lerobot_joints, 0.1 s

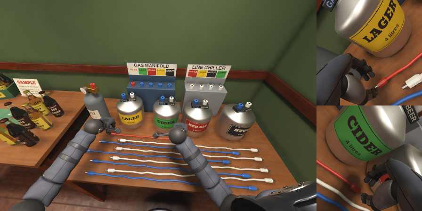R joints 4 12 -18 116 -23 -91 32, 477 -247 72, -1 -25 -97, 93 -36 8, 22, tips 15 29 124, 23 66 125, 6 65 125, -10 41 66, -21 39 59. L joints 35 23 -41 87 19 -64 15, 628 141 72, 12 14 -98, -93 36 -6, 22, tips 15 -29 124, 24 -66 125, 6 -66 125, -10 -40 66, -21 -39 59. Torso joints 703. Base. Camera 130 -23 680, 71 -20 -68, -27 -96 0
{"right_j1.pos": 4.1, "right_j2.pos": 12.0, "right_j3.pos": -18.4, "right_j4.pos": 115.9, "right_j5.pos": -23.3, "right_j6.pos": -90.7, "right_j7.pos": 32.0, "right_grip.pos": 23, "right_thumb_x.pos": 14.6, "right_thumb_y.pos": 28.7, "right_thumb_z.pos": 124.2, "right_index_x.pos": 23.2, "right_index_y.pos": 65.7, "right_index_z.pos": 124.9, "right_middle_x.pos": 6.0, "right_middle_y.pos": 65.2, "right_middle_z.pos": 125.4, "right_ring_x.pos": -9.6, "right_ring_y.pos": 40.6, "right_ring_z.pos": 66.0, "right_little_x.pos": -21.2, "right_little_y.pos": 39.2, "right_little_z.pos": 59.3, "left_j1.pos": 34.8, "left_j2.pos": 22.6, "left_j3.pos": -41.0, "left_j4.pos": 87.3, "left_j5.pos": 18.7, "left_j6.pos": -64.2, "left_j7.pos": 15.0, "left_grip.pos": 23, "left_thumb_x.pos": 14.6, "left_thumb_y.pos": -28.7, "left_thumb_z.pos": 124.4, "left_index_x.pos": 23.6, "left_index_y.pos": -65.6, "left_index_z.pos": 125.2, "left_middle_x.pos": 6.1, "left_middle_y.pos": -65.8, "left_middle_z.pos": 125.3, "left_ring_x.pos": -9.7, "left_ring_y.pos": -40.1, "left_ring_z.pos": 65.9, "left_little_x.pos": -21.4, "left_little_y.pos": -39.2, "left_little_z.pos": 59.4, "t1.pos": 702.6, "forward.pos": 0.0, "left.pos": 0.0, "turn_left.pos": 0.0}

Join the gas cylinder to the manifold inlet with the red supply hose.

{"right_j1.pos": 4.1, "right_j2.pos": 12.0, "right_j3.pos": -18.4, "right_j4.pos": 115.2, "right_j5.pos": -23.2, "right_j6.pos": -90.1, "right_j7.pos": 32.2, "right_grip.pos": 24, "right_thumb_x.pos": 14.6, "right_thumb_y.pos": 28.0, "right_thumb_z.pos": 124.3, "right_index_x.pos": 23.2, "right_index_y.pos": 66.0, "right_index_z.pos": 125.0, "right_middle_x.pos": 6.0, "right_middle_y.pos": 65.5, "right_middle_z.pos": 125.5, "right_ring_x.pos": -9.7, "right_ring_y.pos": 40.6, "right_ring_z.pos": 66.1, "right_little_x.pos": -21.0, "right_little_y.pos": 39.2, "right_little_z.pos": 59.4, "left_j1.pos": 34.9, "left_j2.pos": 22.3, "left_j3.pos": -41.1, "left_j4.pos": 86.6, "left_j5.pos": 18.6, "left_j6.pos": -63.8, "left_j7.pos": 14.9, "left_grip.pos": 24, "left_thumb_x.pos": 14.6, "left_thumb_y.pos": -28.0, "left_thumb_z.pos": 124.5, "left_index_x.pos": 23.3, "left_index_y.pos": -66.1, "left_index_z.pos": 125.3, "left_middle_x.pos": 6.0, "left_middle_y.pos": -65.7, "left_middle_z.pos": 125.5, "left_ring_x.pos": -9.8, "left_ring_y.pos": -40.2, "left_ring_z.pos": 65.2, "left_little_x.pos": -21.2, "left_little_y.pos": -39.2, "left_little_z.pos": 59.5, "t1.pos": 702.5, "forward.pos": 0.0, "left.pos": 0.0, "turn_left.pos": 0.0}
